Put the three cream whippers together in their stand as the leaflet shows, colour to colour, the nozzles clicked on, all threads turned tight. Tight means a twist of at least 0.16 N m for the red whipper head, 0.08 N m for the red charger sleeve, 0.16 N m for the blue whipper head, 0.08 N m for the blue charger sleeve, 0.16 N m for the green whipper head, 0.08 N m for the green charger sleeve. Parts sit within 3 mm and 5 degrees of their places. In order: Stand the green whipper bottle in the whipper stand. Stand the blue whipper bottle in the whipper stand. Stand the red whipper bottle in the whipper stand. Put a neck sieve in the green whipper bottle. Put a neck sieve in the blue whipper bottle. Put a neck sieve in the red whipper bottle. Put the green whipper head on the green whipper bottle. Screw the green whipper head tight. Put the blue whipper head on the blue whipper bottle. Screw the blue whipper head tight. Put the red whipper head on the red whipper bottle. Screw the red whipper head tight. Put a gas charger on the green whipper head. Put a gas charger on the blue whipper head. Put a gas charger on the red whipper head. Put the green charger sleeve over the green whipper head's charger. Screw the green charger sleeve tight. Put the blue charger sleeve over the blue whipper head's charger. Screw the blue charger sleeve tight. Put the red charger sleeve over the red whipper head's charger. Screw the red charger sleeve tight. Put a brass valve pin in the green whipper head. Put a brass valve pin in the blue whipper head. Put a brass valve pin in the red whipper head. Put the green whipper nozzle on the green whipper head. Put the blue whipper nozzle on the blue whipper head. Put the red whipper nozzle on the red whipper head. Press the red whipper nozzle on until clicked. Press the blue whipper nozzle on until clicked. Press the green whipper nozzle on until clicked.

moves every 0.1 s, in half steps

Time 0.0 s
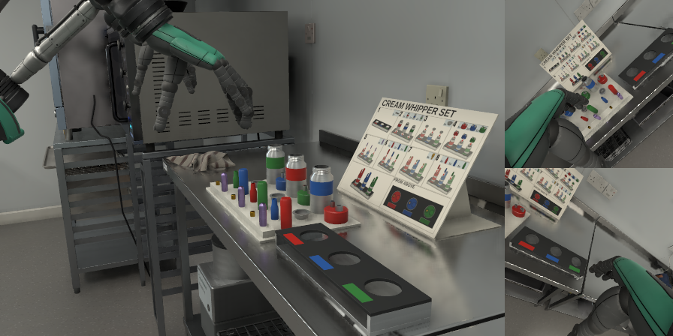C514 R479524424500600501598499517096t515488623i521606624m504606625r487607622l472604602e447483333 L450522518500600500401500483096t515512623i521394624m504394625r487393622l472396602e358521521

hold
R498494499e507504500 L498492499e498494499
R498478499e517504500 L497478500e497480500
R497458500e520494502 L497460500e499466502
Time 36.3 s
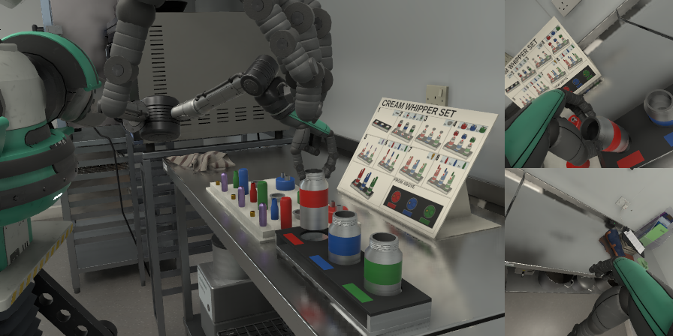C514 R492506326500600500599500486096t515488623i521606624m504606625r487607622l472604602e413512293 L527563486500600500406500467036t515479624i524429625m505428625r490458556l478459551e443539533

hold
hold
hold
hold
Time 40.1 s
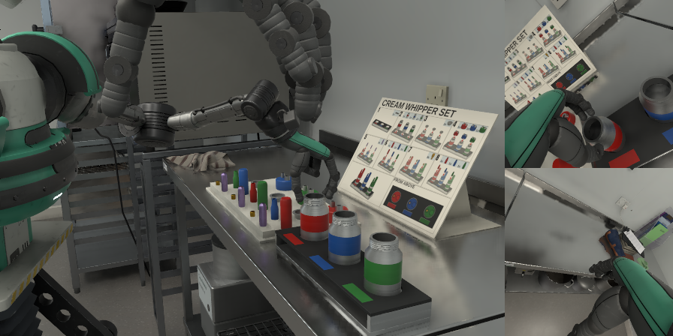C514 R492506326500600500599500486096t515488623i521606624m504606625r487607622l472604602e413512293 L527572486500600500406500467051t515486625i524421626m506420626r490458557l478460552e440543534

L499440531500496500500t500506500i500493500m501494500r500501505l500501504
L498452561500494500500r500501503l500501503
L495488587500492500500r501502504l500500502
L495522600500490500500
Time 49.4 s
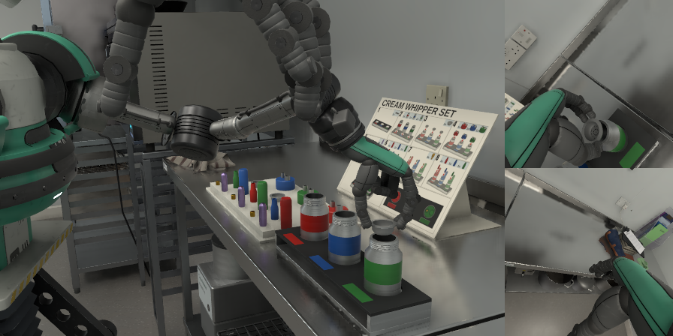C514 R492505326500600500599500486096t515488623i521606624m504606625r487607622l472604602e413512293 L547567430500600499400500496036t515480624i524429626m506428626r490459561l478460555e470541493

hold
hold
L502504501
L503508499503500499500
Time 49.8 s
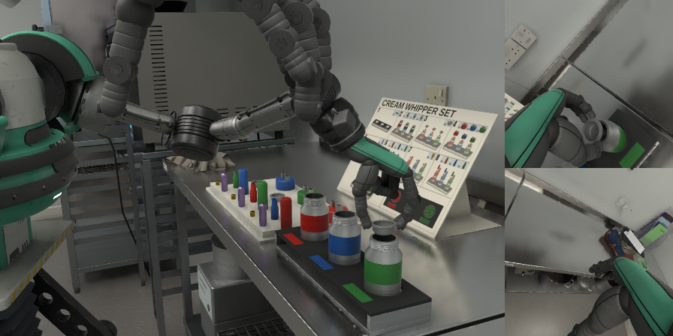C514 R492505326500600500599500486096t515488623i521606624m504606625r487607622l472604602e413512293 L548568430500600499400500496037t515480624i524430625m506428626r490459561l478460555e470541493

L504510497
L501510498
L500512500
L499514502
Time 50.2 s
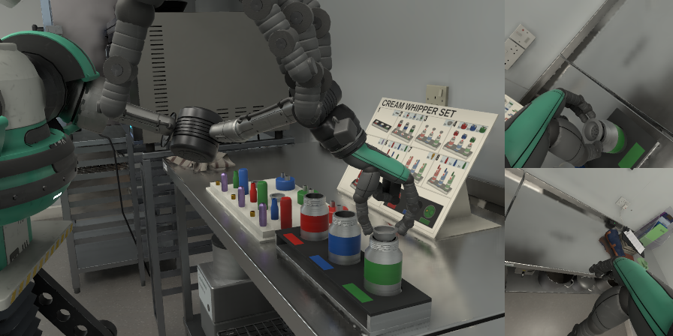C514 R492506326500600500599500486096t515488623i521606624m504606625r487607622l472604602e413512293 L548570429500600501400500496037t515480624i524430625m506428626r490459561l478460555e469542492

L500512500
L500510500
L500510500e501498503
L500512500
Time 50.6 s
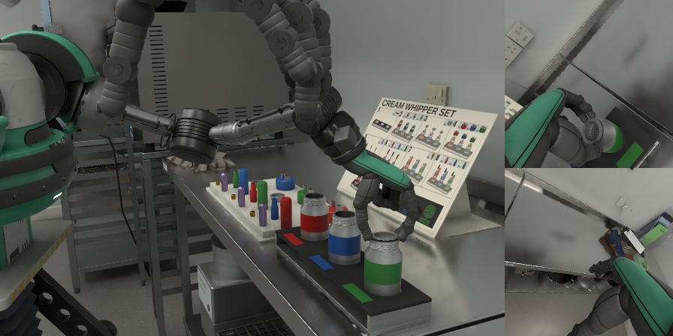C514 R492506326500600500599500486096t515488623i521606624m504606625r487607622l472604602e413512293 L548573429500600501400500496036t515480624i524430625m506428626r490459561l478460555e469543493

L499512502
L497512501
L500498500
hold
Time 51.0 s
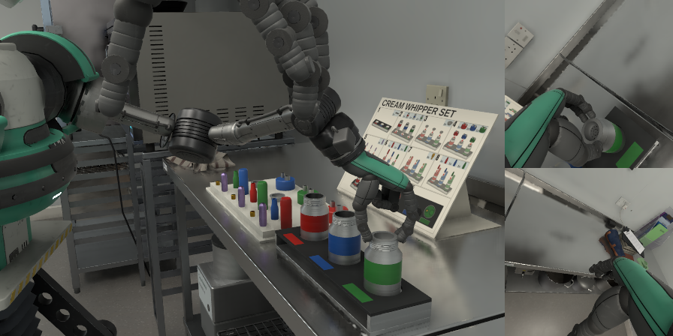C514 R492505326500600500599500486096t515488623i521606624m504606625r487607622l472604602e413512293 L548573429501600501400501496037t515480624i524429625m506428626r490459561l478460555e469543493

hold
hold
hold
hold
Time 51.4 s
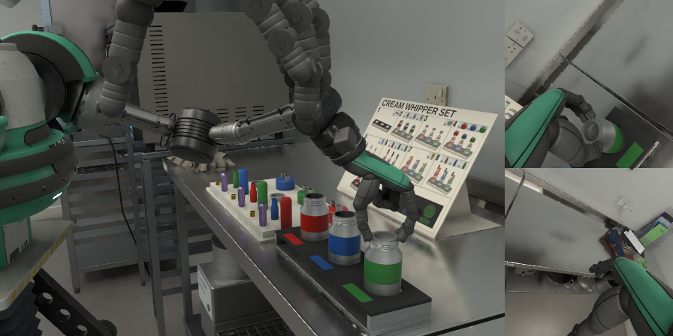C514 R492505326500600500599500486096t515488623i521606624m504606625r487607622l472604602e413512293 L548573429500600501400500496036t515480624i524430625m506428626r490459561l478460555e469542493

Lt500498500i500501500m500502499
Lt500499500i500501500m500501500
Lt500501500i500499500m500499500
Lt500501500i500498500m500498500
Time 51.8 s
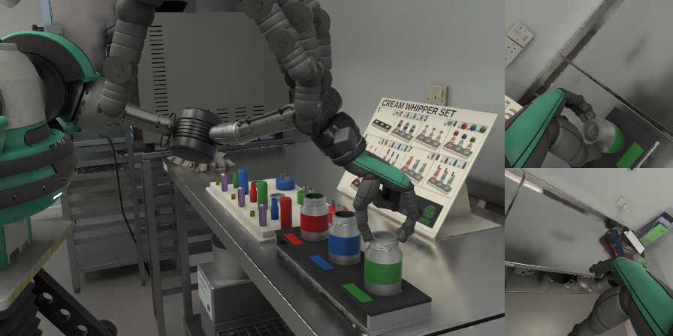C514 R492505326500600500599500486096t515488623i521606624m504606625r487607622l472604602e413512293 L548573429500600501400500496038t515481624i524429625m506427626r490459561l478460555e469542493

Lt500502500i500497500m500497500
L499496502t500503500i500497500m500497500
L497474505t500506500i500492500m500493500r500500502l500500501
L497450514500498500500t500505500l500501502
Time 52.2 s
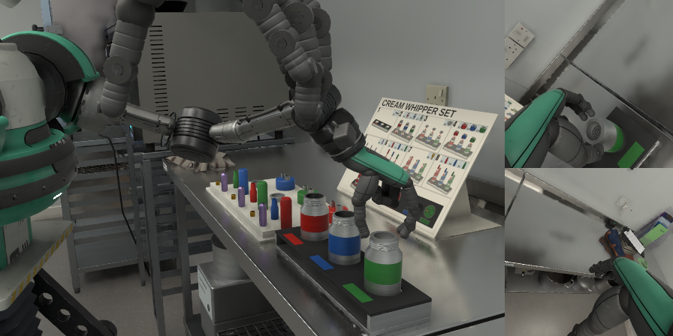C514 R492506326500600500599500486096t515488623i521606624m504606625r487607622l472604602e413512293 L548570430501600501400501496048t515485624i524423625m506422626r490459561l478460555e469542493

L489440544500496500500t500503500l501502503
L480448576500494500500i500498500r500500502l501501503
L473468602500490500500r500500502
L471490610499488502500r500500502e464502581
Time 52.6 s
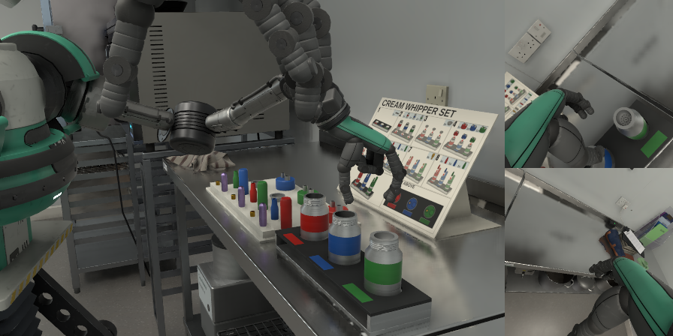C514 R492506326500600500599500486096t515488623i521606624m504606625r487607622l472604602e413512293 L544561445501600500400501491053t515487624i524420625m506419625r490459564l479461558e467540503

L472506612499488502500r500500502l500500501
L473510611501490503500
L471514610502490501500r500501501
L471514610500490500500
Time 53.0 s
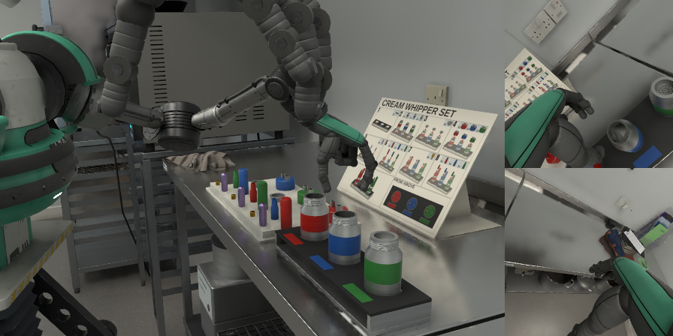C514 R492506326500600500599500486096t515488623i521606624m504606625r487607622l472604602e413512293 L538563467500600500401500483053t515487624i524420625m506419625r490459566l479461559e457542519

L471514610500490500500
L471514610499490502500e435488567
L473514611502490501500
L473514611500490500500
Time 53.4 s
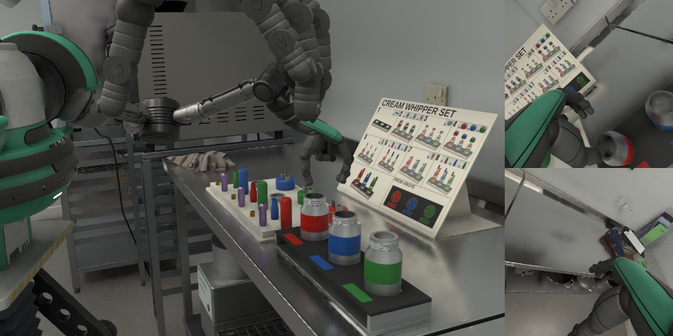C514 R492505326500600500599500486096t515488623i521606624m504606625r487607622l472604602e413512293 L532566490500600500403500477053t515487624i524420625m506419625r490460566l479461559e444540532

L471514610500490500500
L471514610499488502500
L471514610502488501500
L473514611500490500500
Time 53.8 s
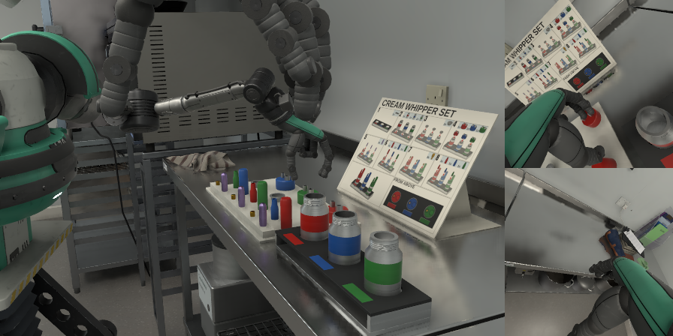C514 R492505326500600500599500486096t515488623i521606624m504606625r487607622l472604602e413512293 L527570512500600500405500469053t515487624i524420625m506419625r490460566l479461559e430535542

L473514611500490500500
L473514611500490500500
L471514610500490500500
L471514610500490500500
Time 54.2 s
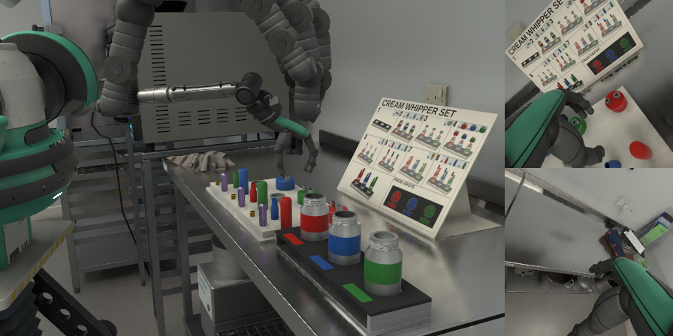C514 R492505326500600500599500486096t515488623i521606624m504606625r487607622l472604602e413512293 L521573534500600499407500463053t515487624i524420625m506419625r490460566l479461559e417527548

L471514610500488500500
L471516610500488500500
L472524608500488500500
L472532604500488500500
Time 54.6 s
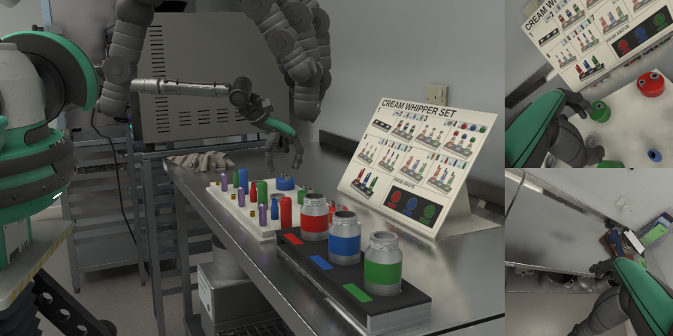C514 R492505326500600500599500486096t515488623i521606624m504606625r487607622l472604602e413512293 L515577556500600499411500455053t515487624i524420625m506419625r490460566l479461559e409519550

L477550590502490501500
L481560574
L487562543
L494550519
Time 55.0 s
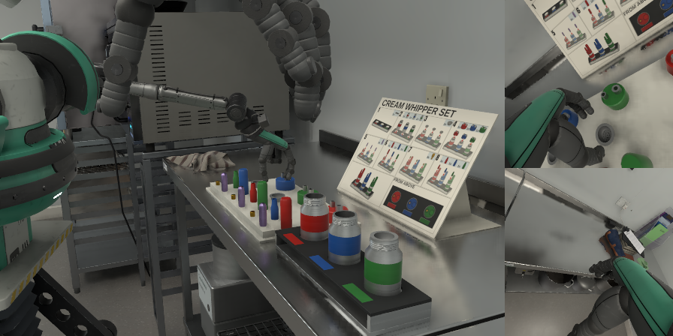C514 R492505326500600500599500486096t515488623i521606624m504606625r487607622l472604602e413512293 L512588569499600500412499452053t515487624i524420625m506419625r490460566l479461559e408518550

L498530503500500500500
L500512500
hold
hold
hold
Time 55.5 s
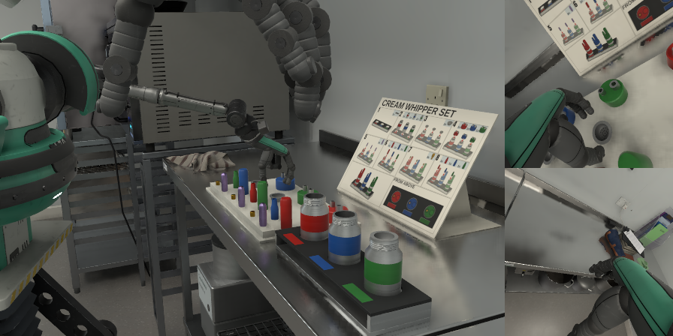C514 R492505326500600500599500486096t515488623i521606624m504606625r487607622l472604602e413512293 L512591569499600500412499452053t515487624i524420625m506419625r490460566l479461559e409520550

L503512499
L503524499
L501532498
L500528500
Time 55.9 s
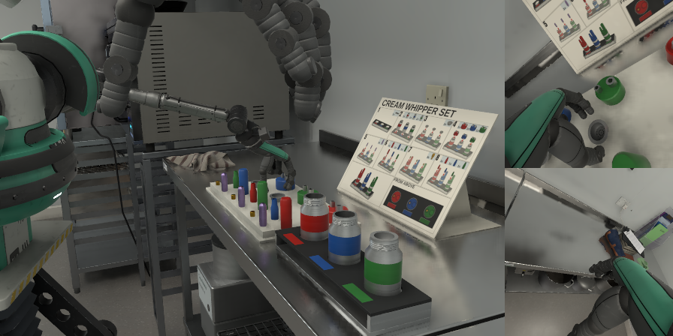C514 R492505326500600500599500486096t515488623i521606624m504606625r487607622l472604602e413512293 L512595569499600500412499452053t515487624i524420625m506419625r490460566l479461559e409522550

L500528500
L500524500
L500514500
hold
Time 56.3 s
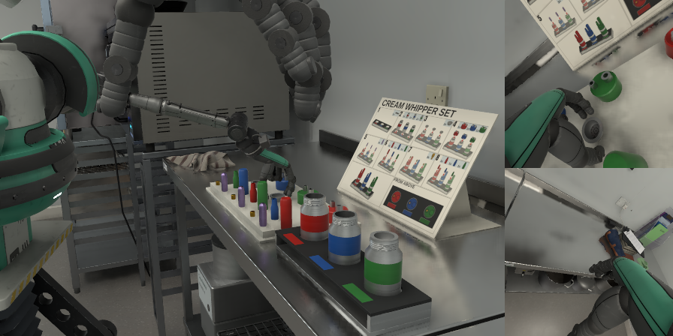C514 R492505326500600500599500486096t515488623i521606624m504606625r487607622l472604602e413512293 L512599569499600500412499452053t515487624i524420625m506419625r490460566l479461559e410524549

L500500500
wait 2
Lt500494500i500505500m500506500
Lm500510500
Li500505500m500505500
Lt500496500i500505500m500505500
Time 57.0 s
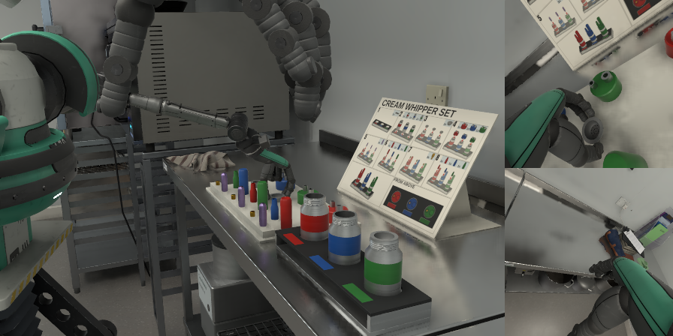C514 R492505326500600500599500486096t515488623i521606624m504606625r487607622l472604602e413512293 L512599569499600500412499452042t515482624i524424625m506426626r490460566l479461559e410524549

Lt500497500i500505500
Lt500497500
Lt500499500i499500500
Lt500496500i499500500m500502499r500500498l500499498
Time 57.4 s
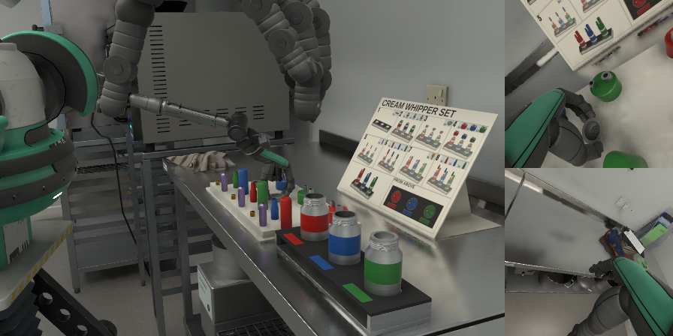C514 R492505326500600500599500486096t515488623i521606624m504606625r487607622l472604602e413512293 L512599569499600500412499452038t515481624i524428625m506427626r490460566l479461559e410524549

Lt500495500i500501500m500503499r500500497
Li500502500l501500497
Lt500495499m500504499r500500497l501500498
L500496500r500499498
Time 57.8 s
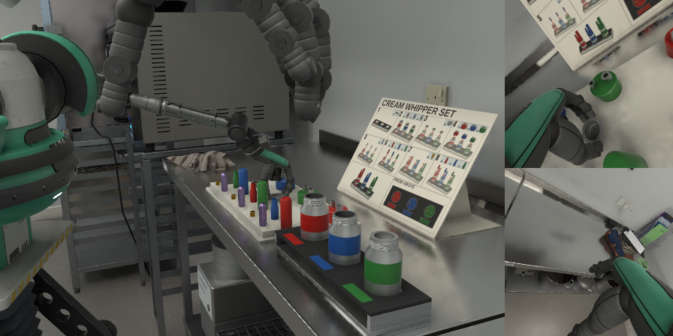C514 R492505326500600500599500486096t515488623i521606624m504606625r487607622l472604602e413512293 L512599569499600500412499452037t515480625i524428625m506428625r490460563l479461556e410524549

L501474498r500499498l500499499
L501444494
L504418480
L507406458
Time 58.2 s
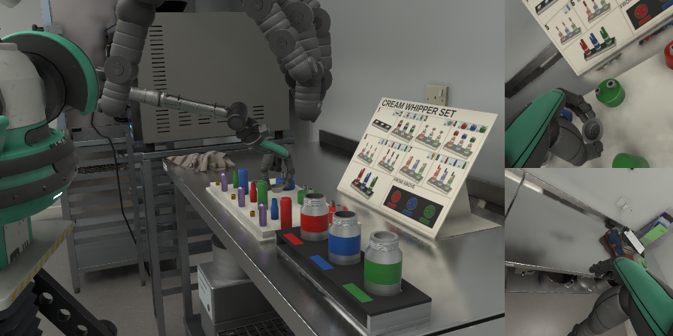C514 R492505326500600500599500486096t515488623i521606624m504606625r487607622l472604602e413512293 L513590568500600500412500452037t515480624i524428626m506428625r490459561l479460555e409520550

L515414433500504500500
L521430413500508500500
L524452399500510500500
L524464395500510500500
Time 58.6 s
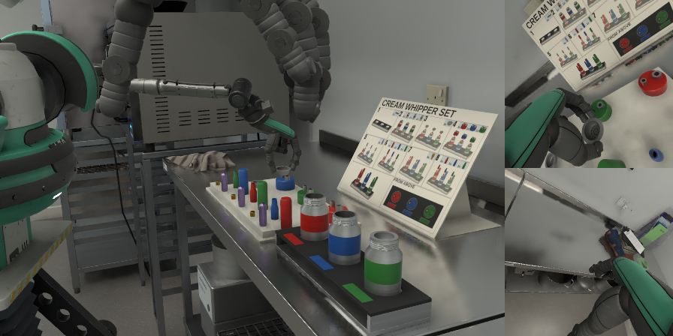C514 R492505326500600500599500486096t515488623i521606624m504606625r487607622l472604602e413512293 L516576551500600500410500456037t515480624i524428626m506428625r490459561l479460555e409519550

L525472390500510500500e533530493
L526476388500510500500
L526478388498510499500
L524482387497510501500
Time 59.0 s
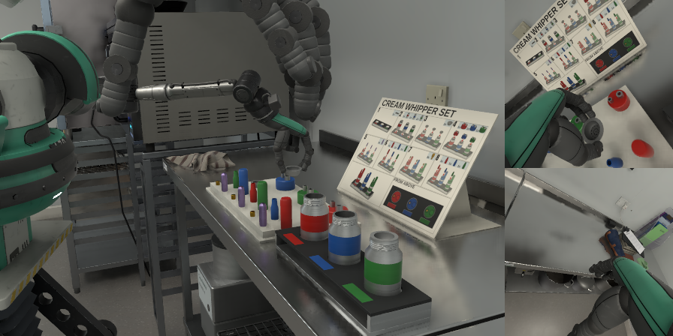C514 R492505326500600500599500486096t515488623i521606624m504606625r487607622l472604602e413512293 L521571529500600500407500462037t515480624i524428626m507428625r490459561l479460555e417526548

L526478388499508502500
L526480388500508500500
L526478388500508500500
L524480387500510500500
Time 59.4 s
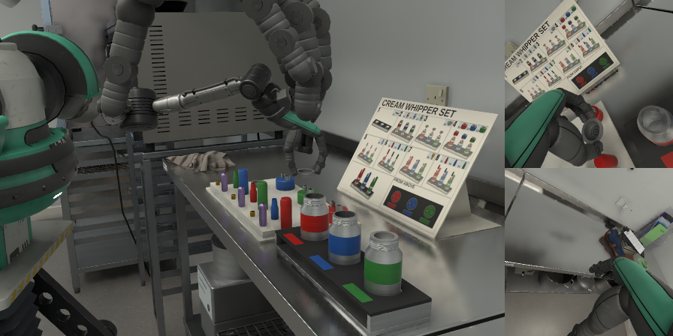C514 R492505326500600500599500486096t515488623i521606624m504606625r487607622l472604602e413512293 L526566507500600500405500468037t515480624i524429626m506428625r490459561l479460555e430536542

L526478388500510500500
L526478388500510500500e574516450
L526478388500508500500
L525480390498508499500
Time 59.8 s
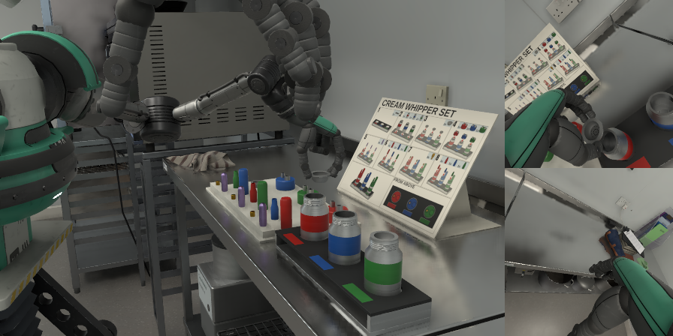C514 R492506326500600500599500486096t515488623i521606624m504606625r487607622l472604602e413512293 L531562484500600500403500474037t515480624i524429625m506428625r490459561l479460555e446540531

L525486390498510499500
L523494394500512500500
L519506408500508500500
L515520428
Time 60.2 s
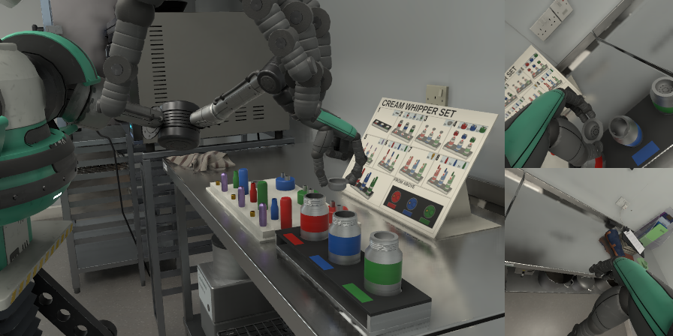C514 R492506326500600500599500486096t515488623i521606624m504606625r487607622l472604602e413512293 L536560463500600500402500480037t515480624i524429626m507428625r490459561l479460555e458541518

L508534456498502499500
L504540481
L501530498
hold
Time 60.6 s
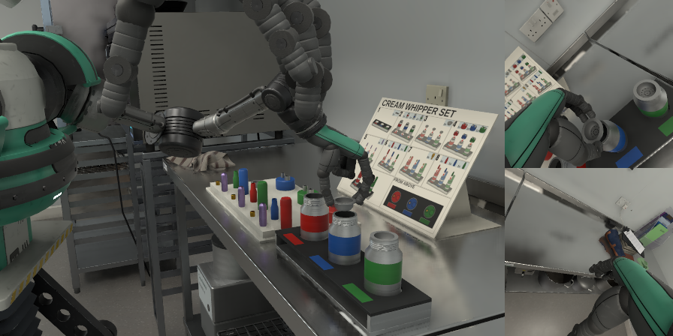C514 R492506326500600500599500486096t515488623i521606624m504606625r487607622l472604602e413512293 L537567457500600500402500481037t515480624i524429626m507428625r490459561l479460555e459544514

hold
hold
hold
L501504498502500501500
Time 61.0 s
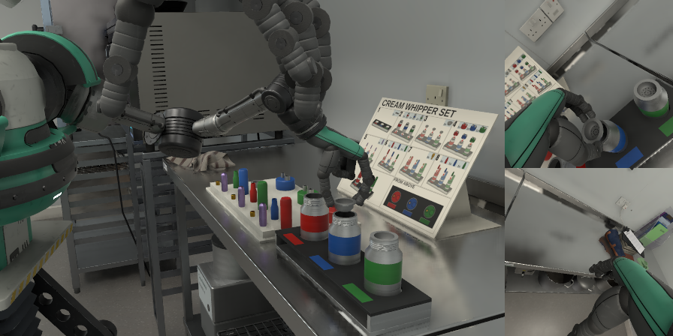C514 R492506326500600500599500486096t515488623i521606624m504606625r487607622l472604602e413512293 L537567457500600499402500481037t515480624i524429625m507428625r490459561l479460555e458545515

L503508499
L504510497502498501500
L501512498
L498512499
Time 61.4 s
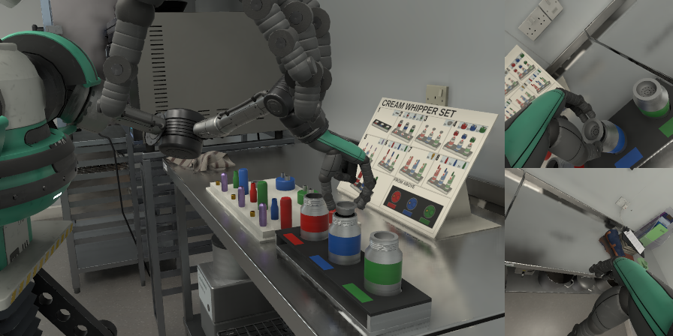C514 R492505326500600500599500486096t515488623i521606624m504606625r487607622l472604602e413512293 L538569457500600500402500480037t515480624i524429625m507428625r490459561l479460555e459545514

L499512502e497498505
L500512500
L500512500
L500512500
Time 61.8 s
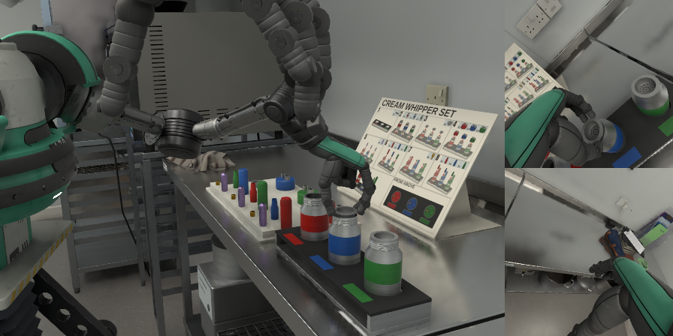C514 R492505326500600500599500486096t515488623i521606624m504606625r487607622l472604602e413512293 L538572457500600500402500480037t515480624i524429626m507428625r490459561l479460555e458545514

L500510500
L500512500
L499512502
L500498500
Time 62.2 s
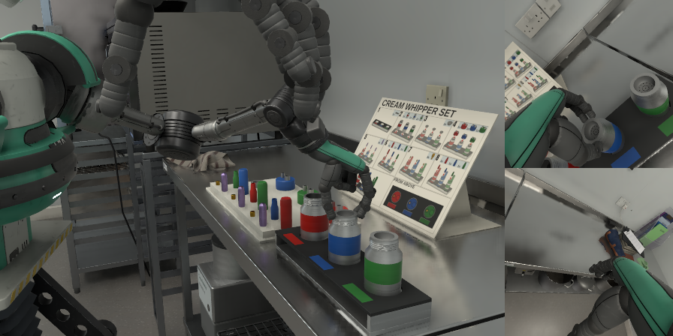C514 R492505326500600500599500486096t515488623i521606624m504606625r487607622l472604602e413512293 L538573457500600500402500480037t515480624i524429625m506428625r490459561l479460555e458546514

Li500502499m500502500
hold
hold
hold
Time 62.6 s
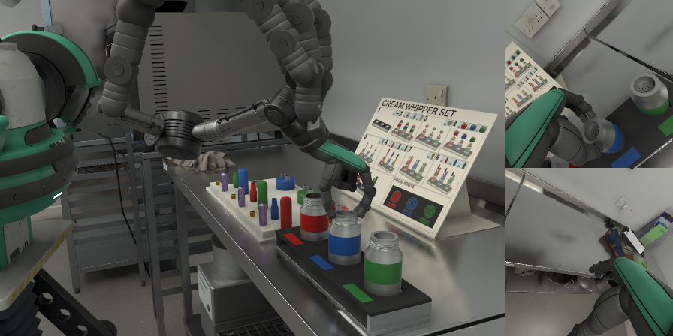C514 R492506326500600500599500486096t515488623i521606624m504606625r487607622l472604602e413512293 L538573457500600501402500480037t515480624i524429625m506428625r490459561l479460555e458546514

hold
L499500502t500497500i500501500m500502500
L499500502500502500500t500499500i500501500m500501500
Lt500501500i500499500m500499500
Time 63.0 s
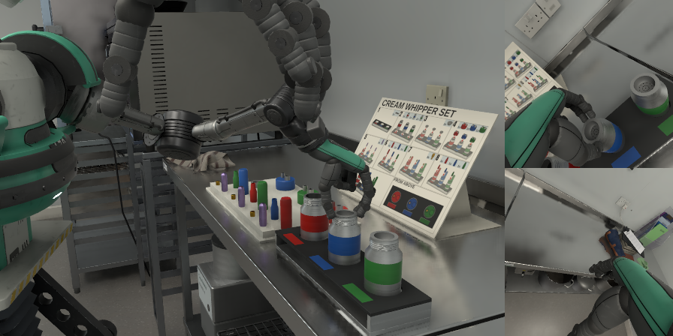C514 R492506326500600500599500486096t515488623i521606624m504606625r487607622l472604602e413512293 L538573457500600501402500481037t515481624i524429625m507428626r490459561l479460555e458546514

L500500500500500500500t500502500i500498500m500498500
Lt500502500i500497500m500498500
L500496500t500503500i500497500m500497500
L499472506t500506500i500493500m500493500r500500501l500500501
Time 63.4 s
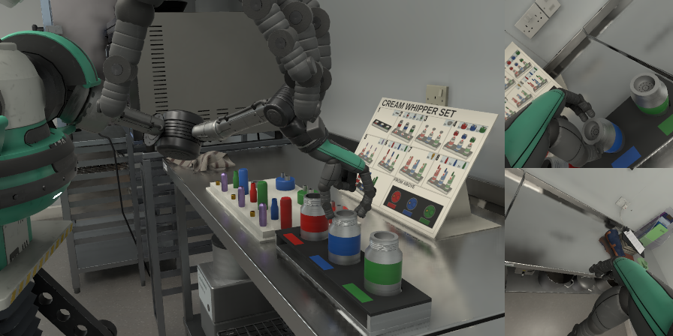C514 R492505326500600500599500486096t515488623i521606624m504606625r487607622l472604602e413512293 L538573457500600501402500481042t515483624i524426625m507425626r490459561l479460555e458546514

L496446516t500504500r500500502l500501502
L487438548500498500500i500495500l500501503
L478448581500496500500r500500502
L472470608500494500500r500500502
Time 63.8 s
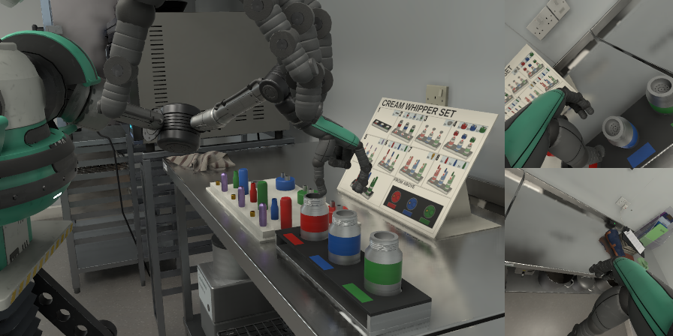C514 R492506325500600500599500486096t515488623i521606624m504606625r487607622l472604602e413512293 L536563465500600501402500479052t515487624i524420625m507419626r490459563l478461558e456542520

L470490616500492500500r500500502l501500501e436484574
L469508618499492502500r500500502l501500501e428482572
L470510616500492500500
L469514613500494500500r500501501l500500501
